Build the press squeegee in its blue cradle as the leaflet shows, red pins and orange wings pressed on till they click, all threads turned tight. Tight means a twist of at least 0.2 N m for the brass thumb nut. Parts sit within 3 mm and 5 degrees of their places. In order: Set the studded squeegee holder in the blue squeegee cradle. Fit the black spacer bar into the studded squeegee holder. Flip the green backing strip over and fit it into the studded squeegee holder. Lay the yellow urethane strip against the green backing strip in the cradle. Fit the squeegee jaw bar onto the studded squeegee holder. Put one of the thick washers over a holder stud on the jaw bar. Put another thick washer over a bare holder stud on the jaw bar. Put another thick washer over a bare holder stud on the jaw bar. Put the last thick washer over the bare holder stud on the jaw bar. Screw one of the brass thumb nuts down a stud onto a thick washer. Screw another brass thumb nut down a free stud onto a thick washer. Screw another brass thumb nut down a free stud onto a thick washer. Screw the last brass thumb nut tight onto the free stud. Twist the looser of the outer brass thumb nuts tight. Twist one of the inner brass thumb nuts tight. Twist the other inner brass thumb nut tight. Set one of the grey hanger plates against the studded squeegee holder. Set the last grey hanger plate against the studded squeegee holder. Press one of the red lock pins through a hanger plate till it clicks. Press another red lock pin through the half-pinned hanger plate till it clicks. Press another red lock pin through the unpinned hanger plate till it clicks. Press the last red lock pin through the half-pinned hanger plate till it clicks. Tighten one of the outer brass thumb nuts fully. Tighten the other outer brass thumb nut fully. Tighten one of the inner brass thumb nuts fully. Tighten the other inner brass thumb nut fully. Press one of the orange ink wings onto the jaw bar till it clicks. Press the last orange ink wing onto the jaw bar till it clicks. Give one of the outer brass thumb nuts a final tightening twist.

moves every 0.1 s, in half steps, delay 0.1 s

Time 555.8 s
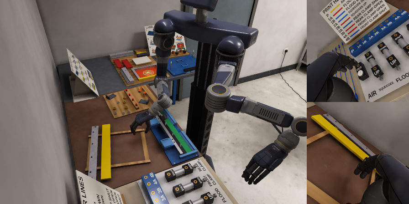C537 R477733489482598493405481474059t515510625i524583626m506584625r490540566l479539560e509702578 L600684386500600500591500541096t515512623i521394624m504394625r487393622l472396602e564631435

R389498461504508487500
R391498460504506487500e414464443
R391500460504506487500e419458443
R393504462502508489500e432456444
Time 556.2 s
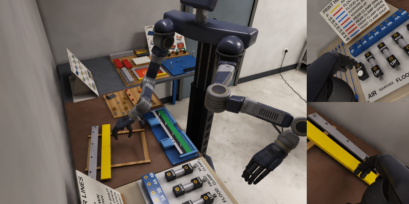C537 R452733480492600498403491479059t515510625i524583626m506584625r490540566l479539560e489696565 L600684386500600500591500541096t515512623i521394624m504394625r487393622l472396602e564631435

R408508467501506490500
R432514476500504492500
R464524489
R487526499
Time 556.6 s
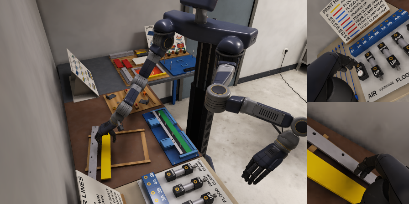C537 R432735472500600500401500483059t515510625i524583626m506584625r490540566l479539560e477687554 L600684386500600500591500541096t515512623i521394624m504394625r487393622l472396602e564631435

R499516504
hold
hold
hold
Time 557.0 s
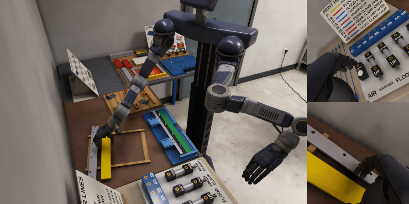C537 R431738472500600500401500483059t515510625i524583626m506584625r490540566l479539560e477687554 L600684386500600500591500541096t515512623i521394624m504394625r487393622l472396602e564631435

R500512503
R502522504500502500500
R502524504
R500520503500500500500
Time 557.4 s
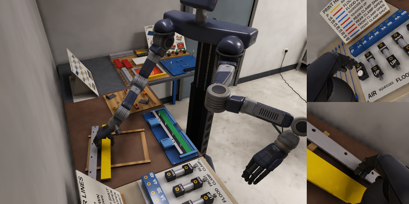C537 R431741472500600500401500484059t515510625i524583626m506584625r490540566l479539560e477687554 L600684386500600500591500541096t515512623i521394624m504394625r487393622l472396602e564631435

R500520503
R500518503
hold
hold
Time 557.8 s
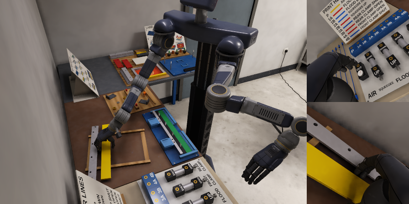C537 R431746472500600500401500484059t515510625i524583626m506584625r490540566l479539560e478687553 L600684386500600500591500541096t515512623i521394624m504394625r487393622l472396602e564631435

hold
Rt500504500i500495500m500495500
hold
R500500503t500504500i500495500m500495500
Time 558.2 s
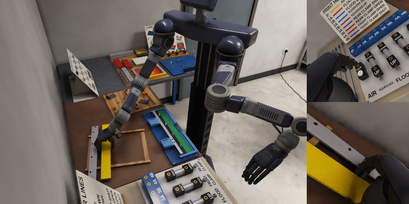C537 R431746472500600500401500484055t515512625i524581626m506581625r490540566l479539560e478687553 L600684386500600500591500541096t515512623i521394624m504394625r487393622l472396602e564631435

Rt500504500i499500500m500499500
Rt500504500i500501500m500501500
Rt500504500i500501500m500501500
Rt500504500
Rt500504500
